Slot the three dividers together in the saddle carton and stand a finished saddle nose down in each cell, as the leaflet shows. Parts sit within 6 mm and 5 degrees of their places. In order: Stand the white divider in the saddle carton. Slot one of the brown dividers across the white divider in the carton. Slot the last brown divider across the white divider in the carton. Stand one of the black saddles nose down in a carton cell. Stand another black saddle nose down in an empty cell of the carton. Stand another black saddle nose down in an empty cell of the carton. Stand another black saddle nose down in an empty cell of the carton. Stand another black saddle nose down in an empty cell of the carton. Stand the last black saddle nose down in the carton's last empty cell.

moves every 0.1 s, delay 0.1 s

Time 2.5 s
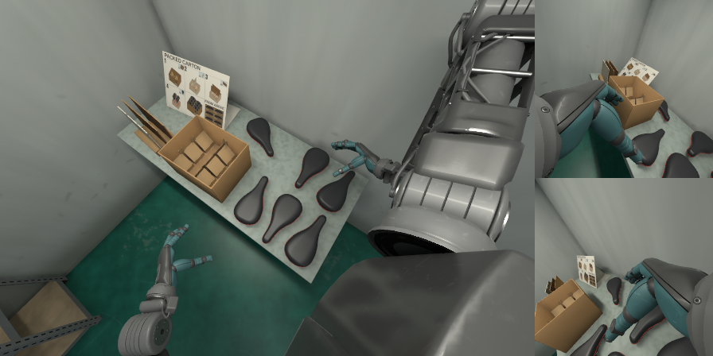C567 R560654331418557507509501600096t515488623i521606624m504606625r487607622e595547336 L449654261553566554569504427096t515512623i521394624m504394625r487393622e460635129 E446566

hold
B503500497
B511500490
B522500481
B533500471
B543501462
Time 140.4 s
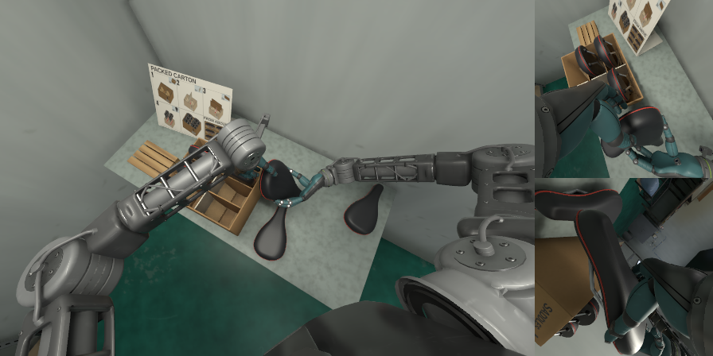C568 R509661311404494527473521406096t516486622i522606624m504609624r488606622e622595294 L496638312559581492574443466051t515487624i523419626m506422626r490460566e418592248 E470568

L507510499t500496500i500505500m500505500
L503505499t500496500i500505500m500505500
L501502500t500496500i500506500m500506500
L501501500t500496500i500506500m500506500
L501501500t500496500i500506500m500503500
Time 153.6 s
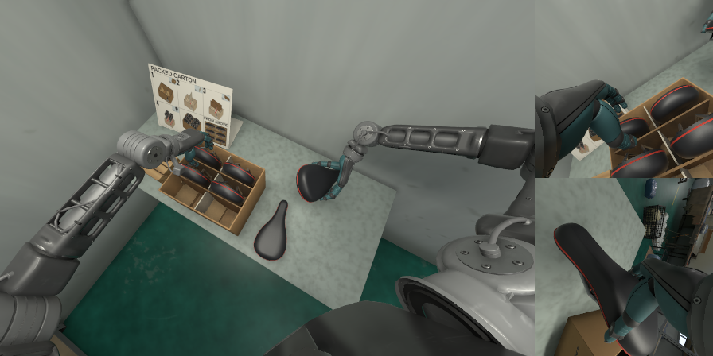C568 R539665320418557505523541412096t516486622i522609623m505610624r488610621e629576292 L441646336502600503452504412058t515490625i524417625m506417625r490460566e397591230 E470568

R461469518501511515500 L485499521
R462468519501511515500t495537502i498472506r502483504 L490500513
R463467519501510515500 L495500506
R463467520501510515500 L499500502500500500500
R463467520501511516500
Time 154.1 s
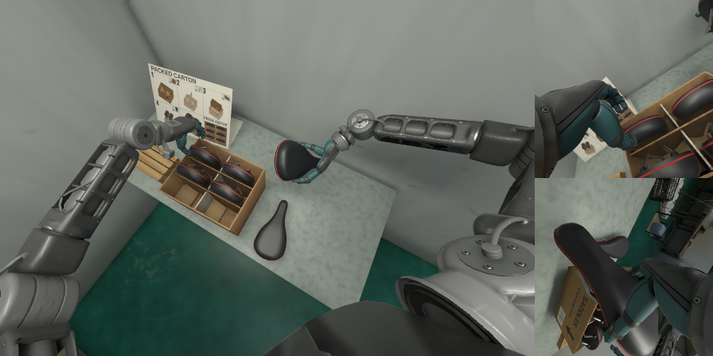C568 R518647330408533523494545411096t516486622i522609623m505610624r488610621e627579294 L435645344502600504452504412058t515490625i524417625m506417625r490460566e401591235 E470568

R464466520501511515500
R465465521501511515500
R467464522501511515500
R469463522501511516500e490510507
R469462522501511516500t495536502r502482504
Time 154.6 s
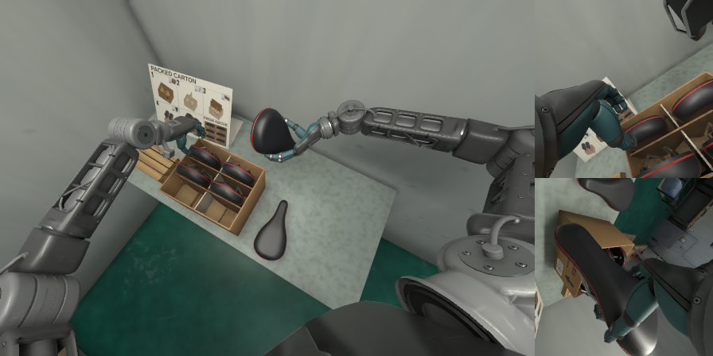C568 R500628342409506542464540416096t516486622i522609623m505610624r488610621e623585297 L435645344502600504452504412058t515490625i524417625m506417625r490460566e401591235 E470568

R470464522501511515500
R473467520501510513500
R480475515501508510500
R487483510501505507500
R494492505
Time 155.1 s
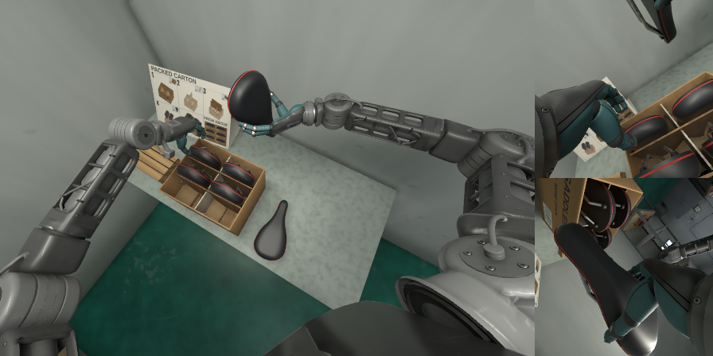C568 R487611353419486557442531425096t516486622i522609623m505610624r488610621e616593300 L435646344502600504452504412058t515490625i524417625m506417625r490460566e401591235 E470568

R498497501
hold
Rt494536502
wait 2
L500500501
L500500502
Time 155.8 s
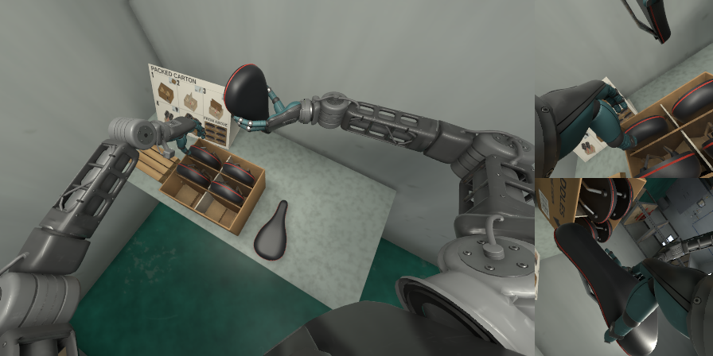C568 R486610354420484557441530425096t516486622i522609623m505610624r488610621e616594301 L435646344502600504452504412058t515490625i524417625m506417625r490460566e401591235 E470568

hold
hold
hold
L500505501
L500512501
L500521501e504506501
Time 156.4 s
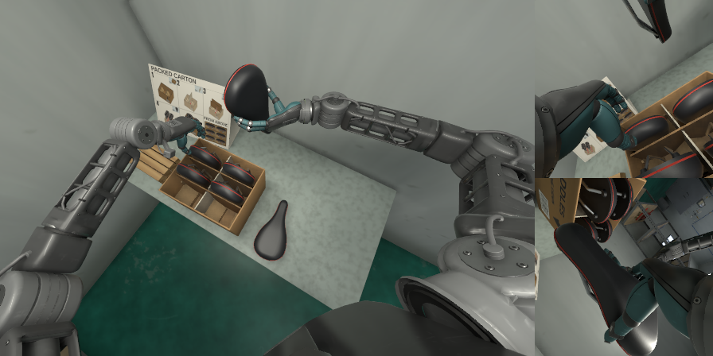C568 R486610354420484557441530425096t516486622i522609623m505610624r488610621e616594301 L435648344502600503452504412058t515490625i524417625m506417625r490460566e402592235 E470568

Rt493536502m500486501r502481504 L500526502e506508502
L500526502
L500524501
L500521500
L500520500
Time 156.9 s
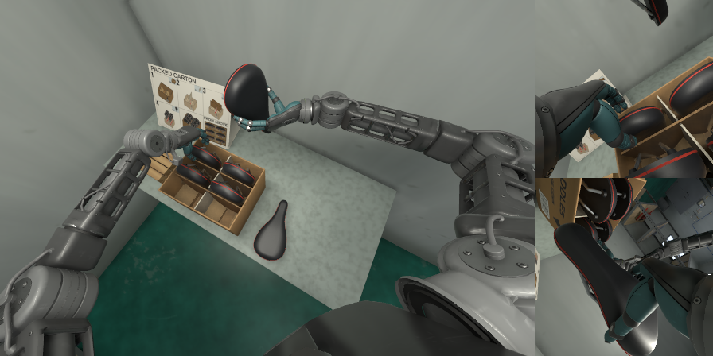C568 R486610354420484557441530425096t516486622i522609623m505610624r488610621e616593301 L435660345502600504452504412058t515490625i524417625m506417625r490460566e406596236 E470568

L500516500
L500511501
hold
L500502500
L500500500
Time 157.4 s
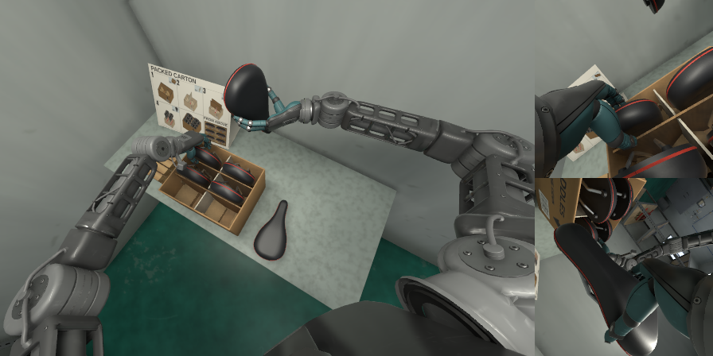C568 R486610354420484557441530425096t516486622i522609623m505610624r488610621e616593301 L435666345502600504452504412058t515490625i524417625m506417625r490460566e408599237 E470568

hold
Lt500495500i500506500m500505500
L500498501501500500500
Lm500505500
L500498500t500496500i500505500m500505500
Lt500496500m500505500
L500498500t500496500i500504500m500505500
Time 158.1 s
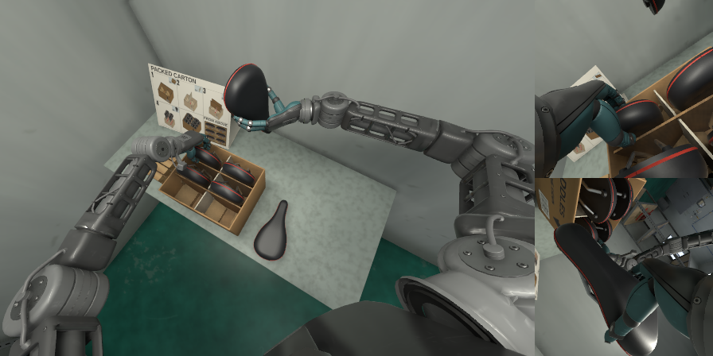C568 R486610354420484557441530425096t516486622i522609623m505610624r488610621e616593301 L435665345502600504452505412045t515485625i524425625m506424625r490460566e407599236 E470568

Lt500496500i500504500m500505500
L500498501t500495500i500504501m500505500
L500498501t500495500i500504501m500505500
Lt500495500i500505500m500505500
L500498500t500499500i500507500m500505500
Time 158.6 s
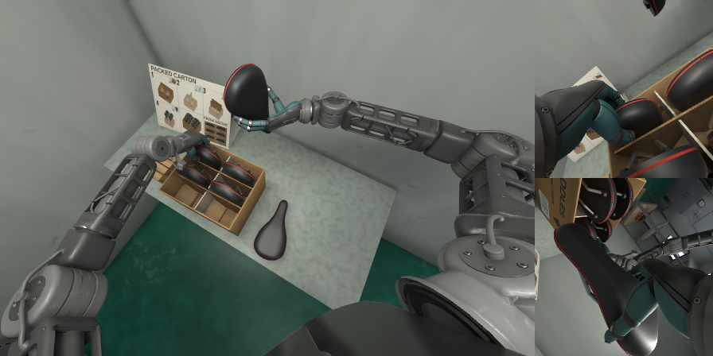C568 R486610354420484557441530425096t516486622i522609623m505610624r488610621e616593301 L435664345502600504452505412033t515479625i524431626m506431626r490460566e407598236 E470568

Rt493535502 L500498500t500497499i500503499m500501499
L500497500t500491498i499503499m500502498r500500499
L500496501t501484497i499504498m500504498r500500497
L500496501t501482496i499507498m500507498
L500496501t501484497i499508498r500500497
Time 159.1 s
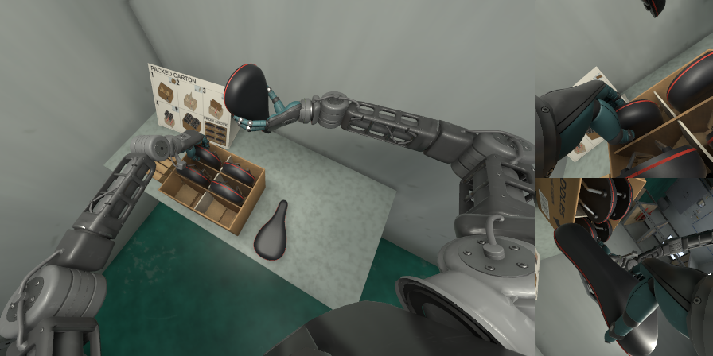C568 R486610354420484557441530425096t516486622i522609623m505610624r488610621e616593301 L435663345502600504452505412031t515478624i524432626m506431625r490459564e407598236 E470568

Li499509498r500500497
L499497500
Lr500500497
hold
L500498501i499508498r500499497
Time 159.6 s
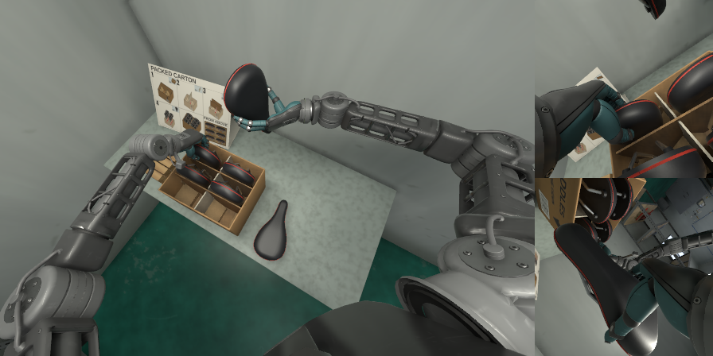C568 R486610354420484557441530425096t516486622i522609623m505610624r488610621e616593301 L435662345502600504452505412031t515478625i524432626m506432625r490459560e406598236 E470568

hold
hold
L500498500t502485496r500499498
L501497499501500500500
L503497498502499501500
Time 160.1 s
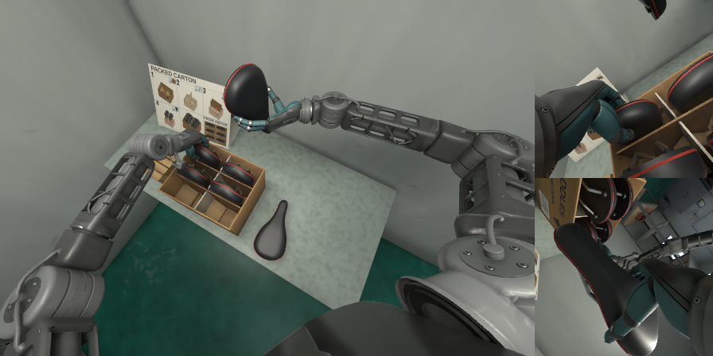C568 R486610354420484557441530425096t516486622i522609623m505610624r488610621e616593301 L436662345502600505452505412031t515478624i524432626m506432625r490458557e406598236 E470568

L504499497503499502500
L505501497503499502500
L503502498
L502501499501500500500
L500500500
